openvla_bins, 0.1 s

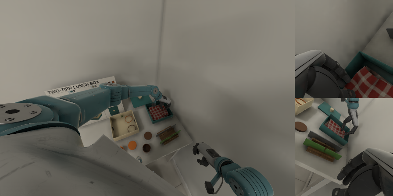R 245 286 479, 0 67 74, -9 -74 67, 18, tips 15 30 124, 21 63 125, 4 63 125. L 134 79 784, 0 67 75, -99 10 -9, 17, tips 15 -31 125, 21 -63 125, 5 -63 125. Base. Head 32 48. Camera 1443, 0 -67 -75

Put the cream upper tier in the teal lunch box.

128 128 128 128 128 128 48 128 128 128 128 128 128 128 128 128 128 128 128 128 128 128 50 128 128 128 128 128 128 128 128 128 128 128 128 128 128
